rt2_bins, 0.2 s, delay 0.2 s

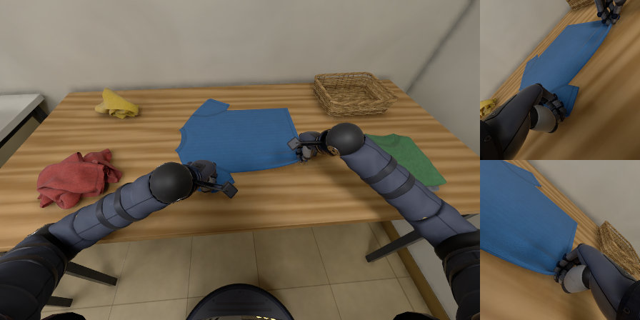R 540 -203 15, 4 1 -100, 100 7 4, 0, tips 15 43 123, 21 55 125, 3 53 124, -12 50 122, -28 52 109. L 425 87 15, 3 -1 -100, -98 19 -3, 0, tips 13 -46 121, 21 -54 124, 4 -55 125, -12 -51 122, -27 -53 109. Base. Head 0 50. Camera 126 0 498, 64 0 -76, 0 -100 0

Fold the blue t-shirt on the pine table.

0 130 128 134 126 133 128 254 128 129 128 128 128 128 128 128 128 128 127 128 128 128 128 134 128 145 129 134 132 255 128 127 127 128 128 128 128 129 128 128 128 128 128 128 128 128 128 128 128 128
